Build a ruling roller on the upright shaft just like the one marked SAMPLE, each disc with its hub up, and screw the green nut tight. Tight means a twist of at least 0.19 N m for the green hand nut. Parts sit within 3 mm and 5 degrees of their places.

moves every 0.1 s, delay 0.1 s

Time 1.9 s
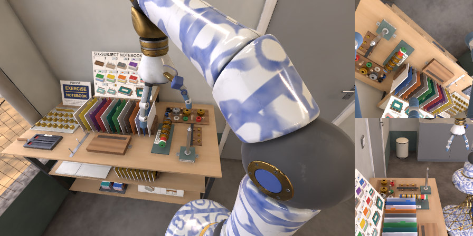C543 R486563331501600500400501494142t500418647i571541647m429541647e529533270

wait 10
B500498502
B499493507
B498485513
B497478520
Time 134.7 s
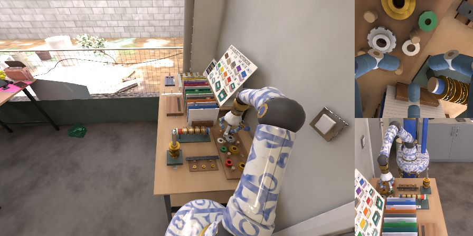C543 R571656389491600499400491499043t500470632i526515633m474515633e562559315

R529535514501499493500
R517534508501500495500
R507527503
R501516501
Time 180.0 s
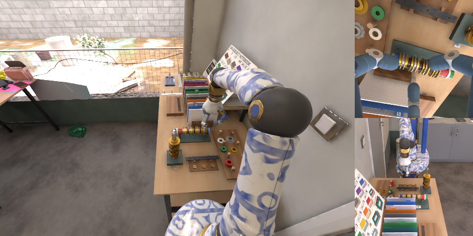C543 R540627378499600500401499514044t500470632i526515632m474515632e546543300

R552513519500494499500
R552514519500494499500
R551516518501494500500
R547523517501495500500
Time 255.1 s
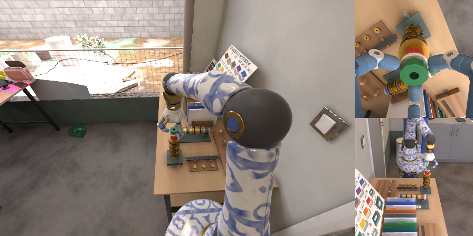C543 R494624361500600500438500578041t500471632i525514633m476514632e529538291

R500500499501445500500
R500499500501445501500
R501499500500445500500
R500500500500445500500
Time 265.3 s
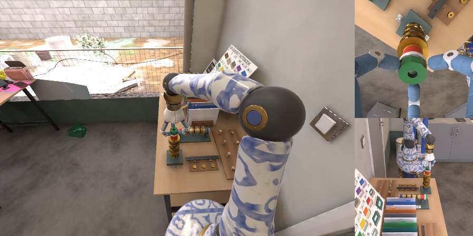C543 R494624361500600500525500403041t500471632i525514633m475515632e538540295

hold
hold
Rt500503500i497499500m502498500
Rt500505500i495498500m504497500
Ri496497500
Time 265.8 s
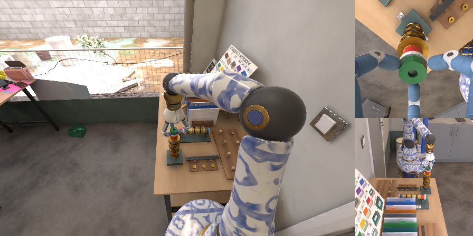C543 R494624361500600500529500404040t500472632i525514633m476514632e538540296

Rt500499500i496497500m504498500
Rt500501499i498498498m502499499
Rt500506497i492495495m508496496
Rt500511494i486492490m513493491
Rt500512494i485491490m514492491
R500500500500503500500
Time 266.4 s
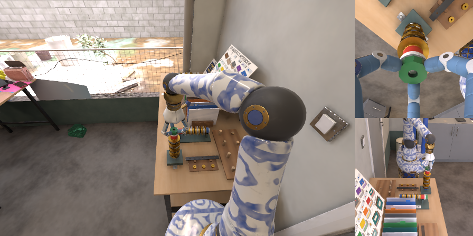C543 R494624361500600500529500404032t500475632i520512632m480511632e539540296

R500499500500521500500
R500499499500541500500
R500500499499551500500
R500500499499553500500
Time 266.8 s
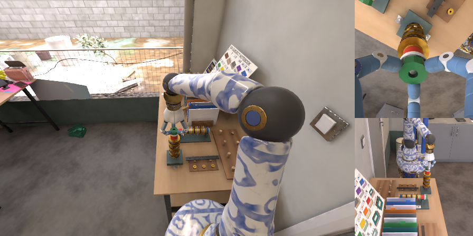C543 R493624361500600501500501400031t500475632i520512632m481511631e537540295

R500499500499553500500
R501499499499553500500
R501499499499553500500
R501499499500553500500
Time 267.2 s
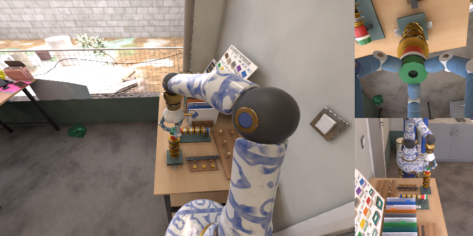C543 R493624361500600500431500427031t500475632i520512632m481511631e534539293

R501499499500553500500
R501499499499553500500
R501499498499553500500
R501499498499553500500
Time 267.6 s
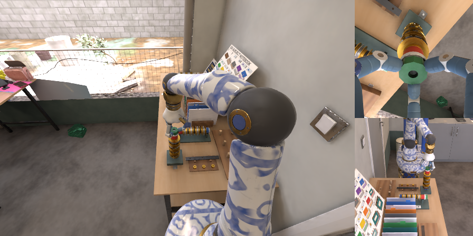C543 R493624361500600500400500495031t500475632i520512632m480512632e532539292

R501499498500553500500i486490490m513491491
R500499498500553500500
R500499498500553500500
R500499498499553500500
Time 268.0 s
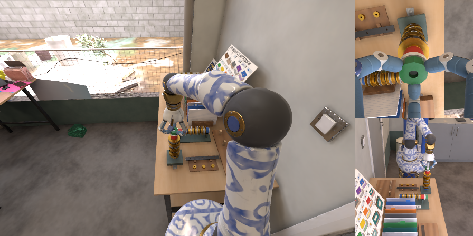C543 R493624361500600500425500566031t500475632i520512632m480512632e529538291

R500499498499553500500
R500499498500553500500
R500499498500553500500
R500499498500552500500
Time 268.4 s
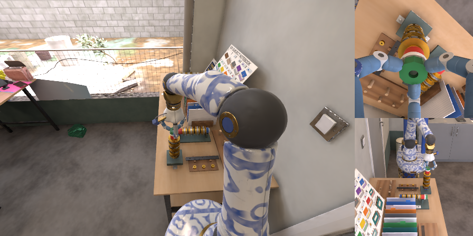C543 R494624361500600500491500600031t500475632i520512632m481512631e527538290

R499499498500545500500
R499499498500537500500m512490491
R499499498500533500500
R499499498500532500500
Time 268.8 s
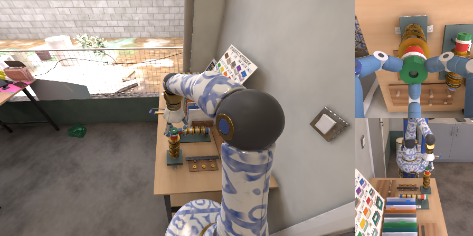C543 R494625361500600500553500585031t500475632i521512632m481512631e526538290

R499499498500532500500
R499499499500532500500m510488492
R498499499500525500500
R500500500500494500500i482495490m508485492
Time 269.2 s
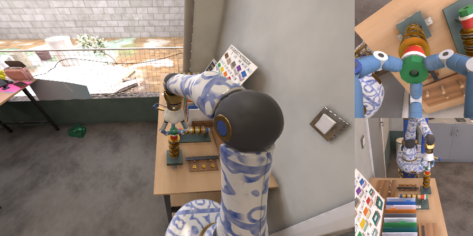C543 R494625361500600500585500552031t500475632i523509632m483515631e525538289

R500500499
Ri483497490m509484491
hold
hold
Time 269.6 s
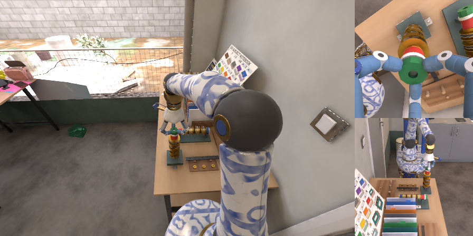C543 R494624361500600500583500556031t500475632i520509632m481514632e525538289

R500500498500511500500
R500500498500521500500
R500500498500517500500i484497491m510484491
hold
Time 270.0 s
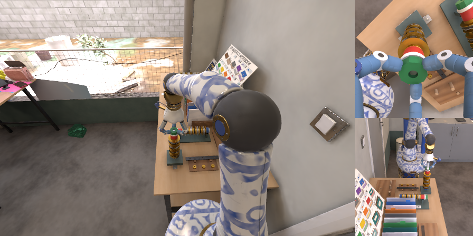C543 R494625361500600500591500541031t500475632i521508632m481514632e525538289

Ri483498491m509482491
hold
R500500499
Ri482499491m509482490
hold
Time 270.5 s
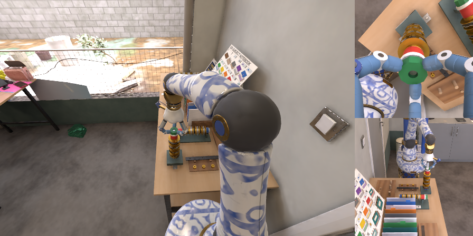C543 R494624361500600500592500539031t500475632i521509632m481514632e524538289

hold
Rt500510494i486498492m508484491
Rt500504498i494499497m504494497
Rt500499500i500499500m500500501
R500500499i501500500m499501500
Rt500498500i501501500m498501500
Rt500498500i501501500m497501500
Rt500495500i504503500m496502500
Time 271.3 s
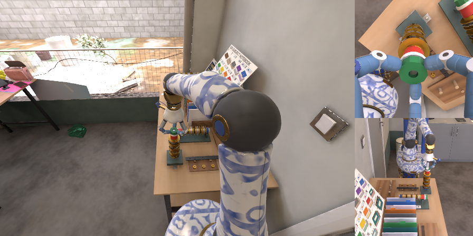C543 R494624361500600500592500538035t500473632i522510632m479515632e524538289

Rt500495500i506505500m494502500
Ri505505500m495501500
hold
R500499500i500501500
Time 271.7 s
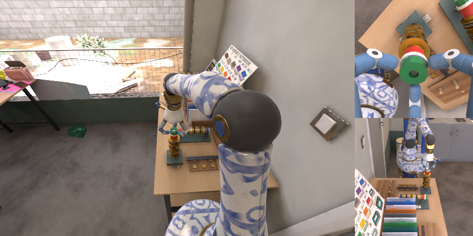C543 R494625361500600500592500538046t500468632i527515632m474516632e525538289

R500490499
R500478499
R501464499
R501454500
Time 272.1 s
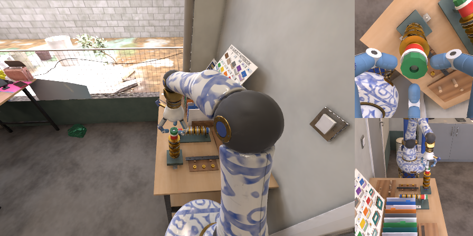C543 R494620361500600500592500538048t500468632i528516632m473516632e525538288

R500457500
R500468500
R500482500
R500492500
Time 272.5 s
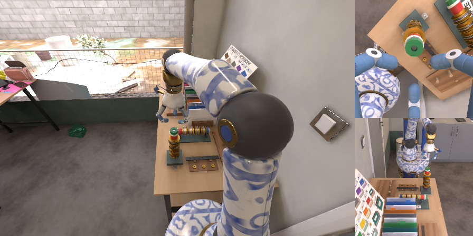C543 R494604361500600500592500538048t500468632i528516632m473516632e526537286

hold
hold
hold
hold
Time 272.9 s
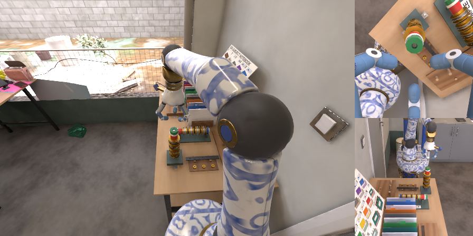C543 R494602361500600500592500538048t500468632i528516632m473516632e526537286

hold
hold
hold
hold
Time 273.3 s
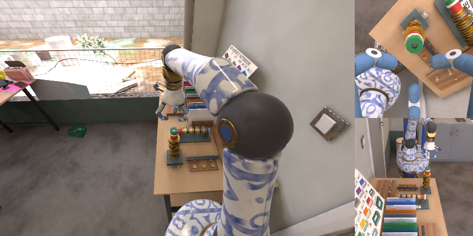C543 R494602361500600500592500538048t500468632i528516632m473516632e526537286

hold
hold
hold
hold
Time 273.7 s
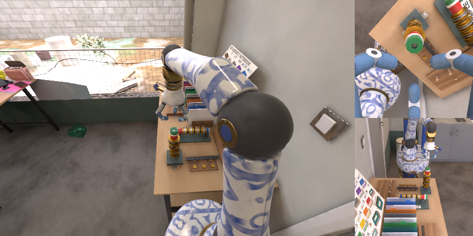C543 R494602361500600500592500538048t500468632i528516632m473516632e526537286

done
